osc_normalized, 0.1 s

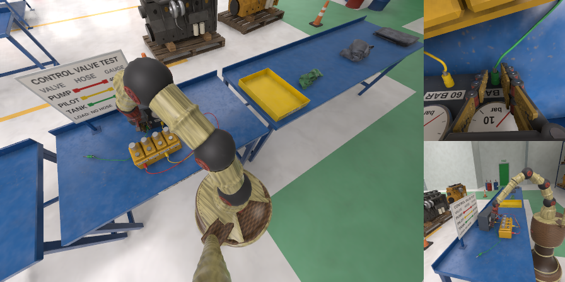R 696 30 61, 20 -10 -97, 46 89 0, 26. Base. Camera 24 143 823, 33 -37 -87, -74 -67 0

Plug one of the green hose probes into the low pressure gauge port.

[0.000, 0.000, 0.000, 0.000, 0.000, 0.000, 0.55, 0.000, 0.000, 0.000]
